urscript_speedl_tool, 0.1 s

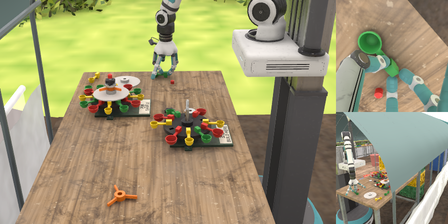R -13 692 1754, 0 100 0, 98 0 -18, 22, tips 0 -19 146, 113 -37 129, 11 16 146, -11 15 146, -113 -37 129. Base. Camera 722, 0 46 89, 100 1 0

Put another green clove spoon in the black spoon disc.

speedl(in_tool([-0.023, 0.004, -0.036, 0.00, 0.00, -0.17]), a=5)
rq_move(249)
set_thumb([0.000, 0.022, -0.014])
set_index([-0.016, 0.006, 0.012])
set_middle([-0.013, -0.019, -0.015])
set_ring([0.014, -0.021, -0.015])
set_little([0.019, 0.006, 0.014])
set_base([0.000, 0.000, 0.00])
